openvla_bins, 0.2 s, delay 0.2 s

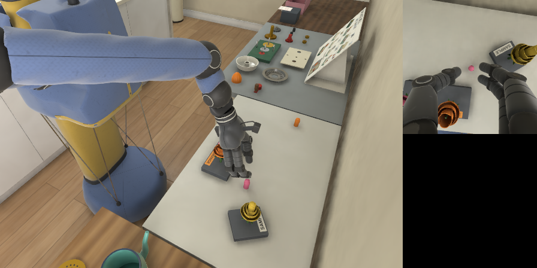R 138 97 818, 37 77 52, -41 64 -66, 38, tips 0 -31 177, 15 29 178, -15 29 178. Base. Camera 749, 0 -71 -70

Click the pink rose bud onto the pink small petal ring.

128 128 128 128 128 128 63 128 128 128 128 128 128 128 128 128 128 128 128
